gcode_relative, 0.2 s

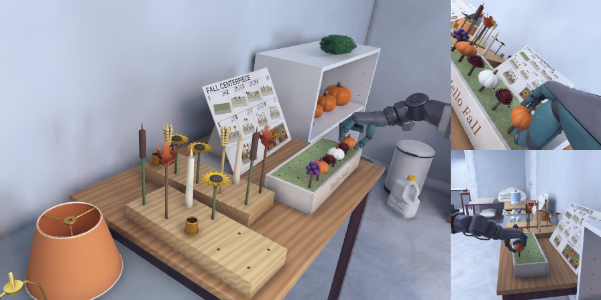R 526 -388 114, 38 -2 -93, 92 -5 38, 40, tips 15 18 122, 24 73 123, 6 73 123, -8 29 71, -17 31 63. Base. Camera 747 811 579, 14 -89 -42, -98 -19 9

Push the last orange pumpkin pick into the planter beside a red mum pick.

G91 G1 X0.0 Y0.0 Z0.0 A0.0 B0.0 C0.0 S37.2
M100 (thumb) -0.2 -4.1 0.7
M100 (index) 0.8 1.7 0.6
M100 (middle) 0.2 1.3 0.3
